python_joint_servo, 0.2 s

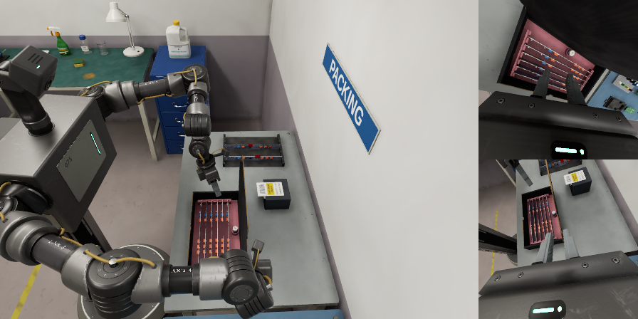R joints 101 26 -111 44 -63 65 -152, 672 -217 294, -7 75 -65, 99 10 2, 20. L joints 97 24 -100 111 -68 -12 22, 535 97 186, 28 -21 -94, 39 -87 31, 31. Torso joints 815. Base. Camera 664 -607 1086, -4 70 -71, 100 8 2
right.servo_j([1.757, 0.449, -1.932, 0.776, -1.102, 1.131, -2.659])
right.gripper.move(0.020)
left.servo_j([1.695, 0.421, -1.743, 1.945, -1.182, -0.214, 0.379])
left.gripper.move(0.031)
torso.move(0.815)
base.move(0.000, 0.000, 0.000)

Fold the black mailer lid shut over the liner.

right.servo_j([1.752, 0.381, -2.069, 0.734, -1.016, 1.191, -2.614])
left.servo_j([1.685, 0.524, -1.691, 1.925, -1.141, -0.080, 0.382])
torso.move(0.814)
